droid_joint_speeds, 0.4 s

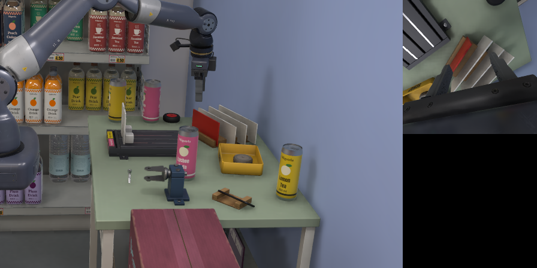R joints -21 55 45 5 74 35, 645 242 140, 7 11 -99, 26 96 13, 71. Torso joints 515. Base. Camera 264 -1683 712, 19 92 -34, 98 -17 8

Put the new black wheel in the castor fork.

[-0.31, 0.33, -0.44, 0.08, 0.37, 0.54, 0.36, 0.000, 0.000, 0.000, 0.000]
